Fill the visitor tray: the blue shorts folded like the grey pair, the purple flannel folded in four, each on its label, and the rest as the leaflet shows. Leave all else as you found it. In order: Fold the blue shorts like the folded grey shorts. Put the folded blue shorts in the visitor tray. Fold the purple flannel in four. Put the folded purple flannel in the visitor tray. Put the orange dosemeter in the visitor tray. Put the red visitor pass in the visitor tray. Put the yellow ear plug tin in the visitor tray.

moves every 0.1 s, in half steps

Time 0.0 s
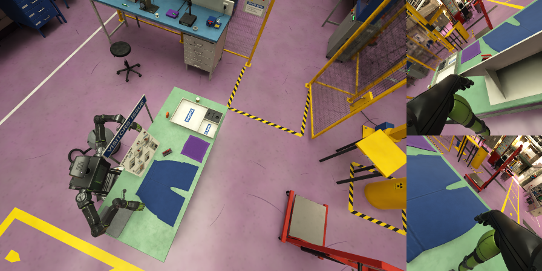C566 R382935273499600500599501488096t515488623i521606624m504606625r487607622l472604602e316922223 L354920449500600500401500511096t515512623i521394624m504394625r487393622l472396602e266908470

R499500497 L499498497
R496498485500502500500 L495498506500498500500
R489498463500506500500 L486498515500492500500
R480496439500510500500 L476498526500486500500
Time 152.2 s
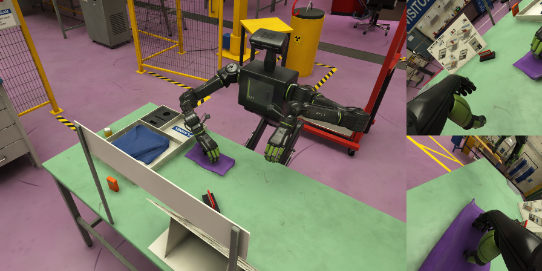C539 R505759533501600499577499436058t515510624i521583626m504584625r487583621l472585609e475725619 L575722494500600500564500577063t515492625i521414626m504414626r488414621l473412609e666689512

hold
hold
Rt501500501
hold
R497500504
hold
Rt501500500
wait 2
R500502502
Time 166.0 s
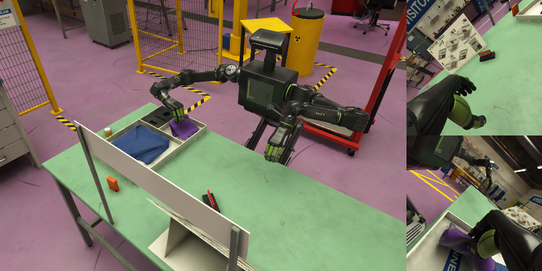C539 R465741593529593476571463441006t514529624i521549625m502549627r487549623l472548609e470719677 L575722494500600500564500577063t515492625i521414626m504414626r488414621l473412609e666690512

hold
hold
R504484501
R507468497502500502500
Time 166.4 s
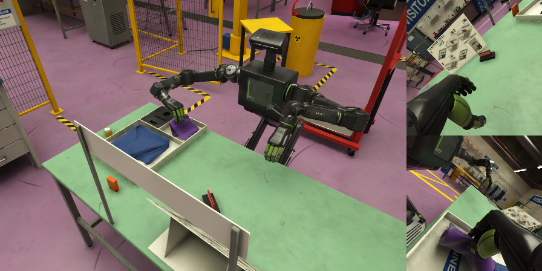C539 R466741593529593476571463441006t514529624i521549625m502549627r487549623l472548609e470719677 L575722494500600500564500577063t515492625i521414626m504414626r488414621l473412609e666690512

R511456494501500504500
R516450488503500507500
R523448485503500507500e490482484
R527450480505500505500
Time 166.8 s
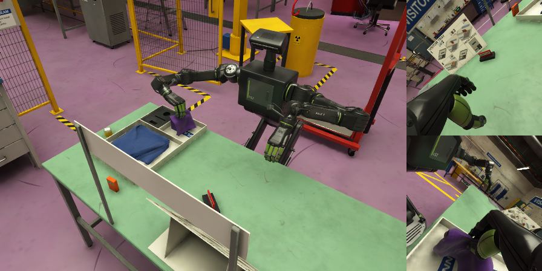C539 R468731591525594479573467440006t514528624i521549625m502549627r487549622l472548609e469717675 L575721494500600500564500577063t515492625i521414626m504414626r488414621l473412609e666690512

R532458477503500505500
R537464473503500505500
R539470470503500505500
R539476468
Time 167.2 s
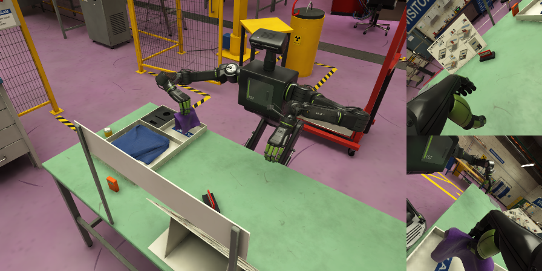C539 R475723585522596482574472439006t514528624i521549625m502549627r487549622l472548609e467716669 L575722494500600500564500577063t515492625i521414626m504414626r488414621l473412609e666689512

R542480466502500502500
R544482466501500504500
R544486466501500504500
R544492466502502502500
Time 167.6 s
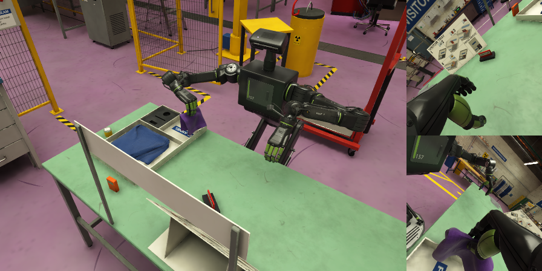C539 R484720577519597483575475439006t514528624i521549625m502549627r487549622l472548609e465716661 L575722494500600500564500577063t515492625i521414626m504414626r488414621l473412609e666689512

R546496467
R546498467500500500500
R543500468e499502469
R543502468e499498469
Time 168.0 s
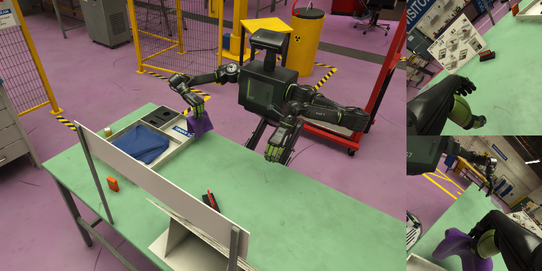C539 R494720570519597484575475438006t514528624i521549625m502549627r487549622l472548609e465717654 L575722494500600500564500577063t515492625i521414626m504414626r488414621l473412609e666689512

R543500468
R543502468
R545506469
R541512470
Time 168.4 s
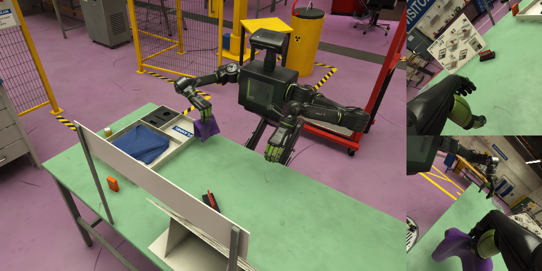C539 R503721563519597484575475438006t514528624i521549625m502549627r487549622l472548609e465718647 L575722494500600500564500577063t515492625i521414626m504414626r488414621l473412609e666689512

R527526480497500495500
R513542492493500491500
R499552504489500490500
R488550512489500490500
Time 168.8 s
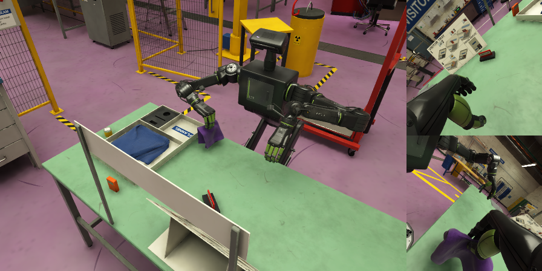C539 R507730559524595480573469440006t514528624i521549625m502549627r487549622l472548609e467724648 L575722494500600500564500577063t515492625i521414626m504414626r488414621l473412609e666689512

R477542521491500491500
R467534527493502493500
R463528533493502493500
R462524535495500493500
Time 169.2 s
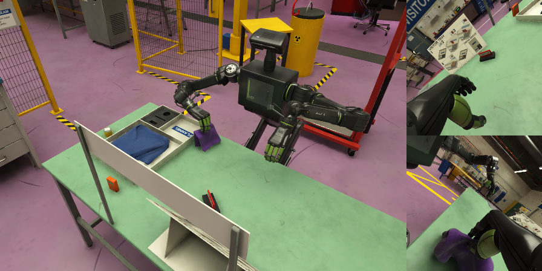C539 R501738564529592475571461441006t514529624i521549625m502549627r487549623l472548609e469728658 L575722494500600500564500577063t515492625i521414626m504414626r488414621l473412609e666689512

R460518536497498493500
R460512536497500495500e502490539
R460508536
R458508538498500498500
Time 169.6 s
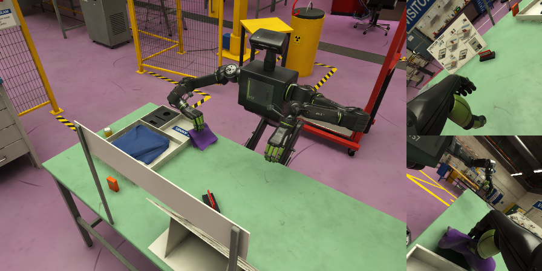C539 R492741572532591472570458442006t514529624i521549625m502549627r487549623l472548609e470727667 L575722494500600500564500577063t515492625i521414626m504414626r488414621l473412609e666690512

R458508536
R458508536498500498500
R460510536
R460512534
